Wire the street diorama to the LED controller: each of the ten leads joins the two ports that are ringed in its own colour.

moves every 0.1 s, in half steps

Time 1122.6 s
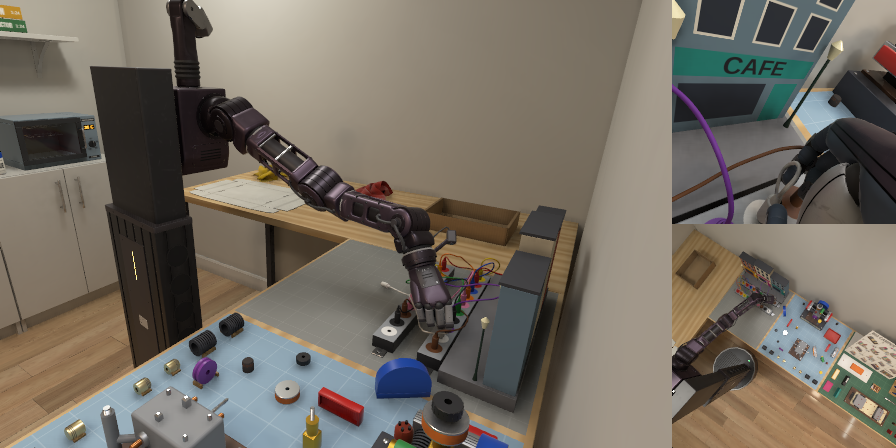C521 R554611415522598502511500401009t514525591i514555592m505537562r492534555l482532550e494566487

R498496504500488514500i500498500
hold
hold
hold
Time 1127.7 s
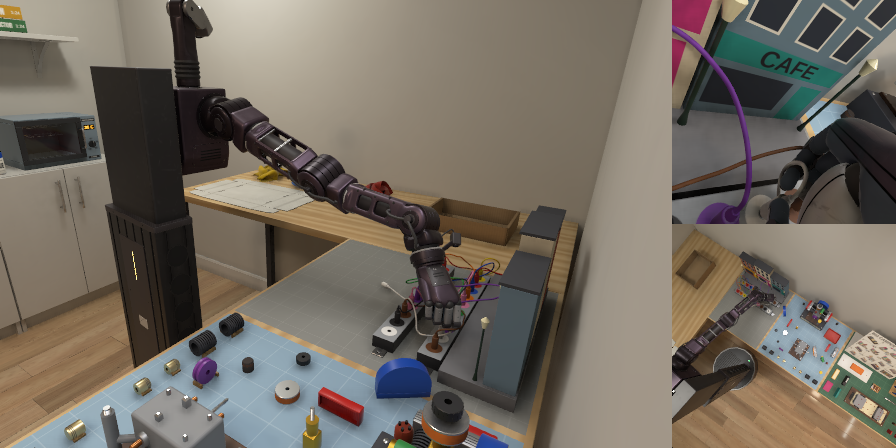C521 R555612416507600502524500403003t515529590i515551591m505537560r492534553l482533547e494559482

Rr500500502l500500501
Ri500501500r500500502l500500501
Ri500501500
R496496504500502494500l500500501
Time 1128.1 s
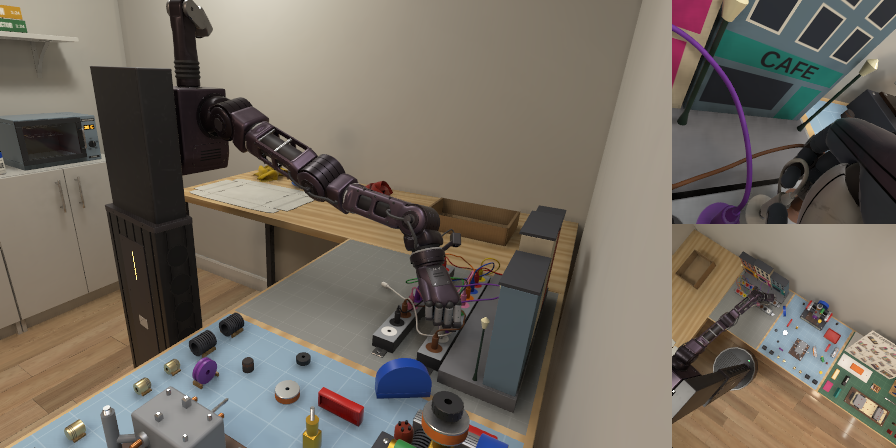C521 R555612416507600502524500403007t514525591i515553592m505537562r492534555l482533549e494559482

R492494502502504490500
R490494502502504492500t500501500
hold
hold
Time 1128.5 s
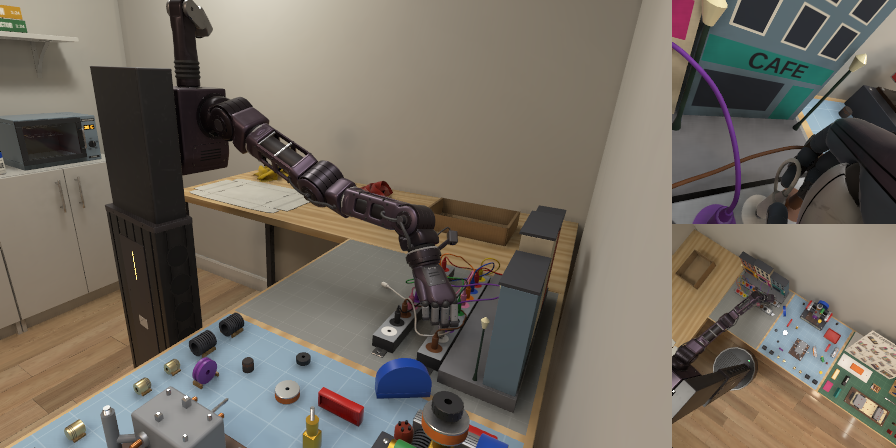C521 R554611416512599503522500402007t514526591i515553592m505537563r492534555l482533549e494563485

Ri500499500l500499501
R496496502t500504500i500495500
R496496500
Ri500495500
Rt500503500i501495500
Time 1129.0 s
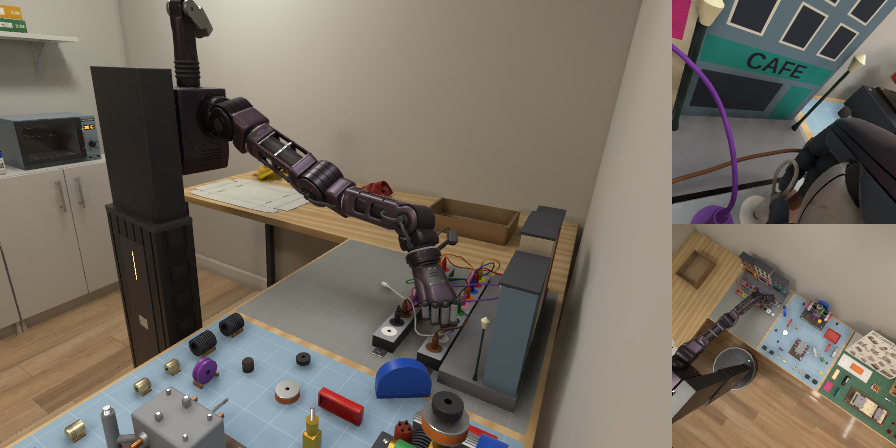C521 R554611415512599503522500402001t514530591i515549592m505537563r492534555l482532550e494563484

Ri501495500
Rt500503500i501495500
Rt500500499i500498499
Rt501504497i501495497m500500498r500500499l501501499
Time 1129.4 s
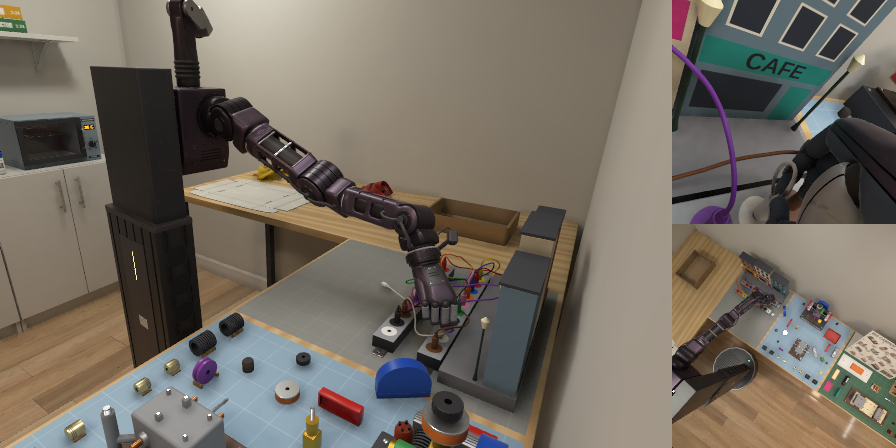C521 R554611415512599503522500402000t514530591i516545593m505537563r492534555l482532550e494563484

Rt501508496i501492495m500500497r500500497l501500498
R498500504t501509496i501491495
R498504504m500500497l501500498
R498512504r500500498l501500498
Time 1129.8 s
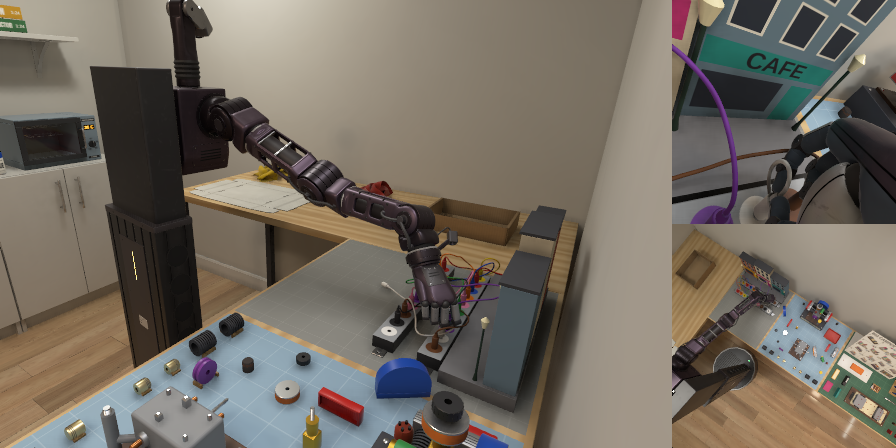C521 R554611415512599503522500402000t515531591i519545592m505537560r492534553l482533548e494562484

R498518504i496493496m500500497r500500498
R498522504r500500498l500500498
R498524504m500500497r500500498l500500498
R498524506t503505499r500500498
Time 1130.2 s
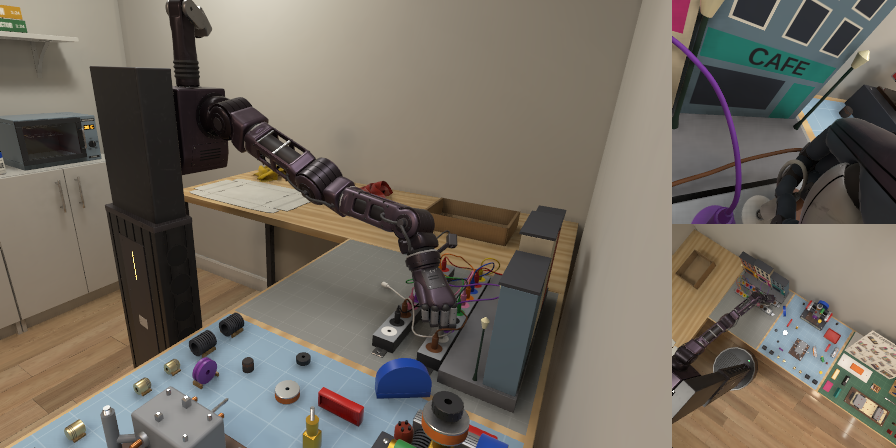C521 R554613415513599502522499402000t512534588i516541590m505537556r492534551l483533546e493561482

Rt503503501i500498500m500500498r500501498l500501499
Ri500497500
Rt503504500i500497499
Ri501496499r499501499l500501499
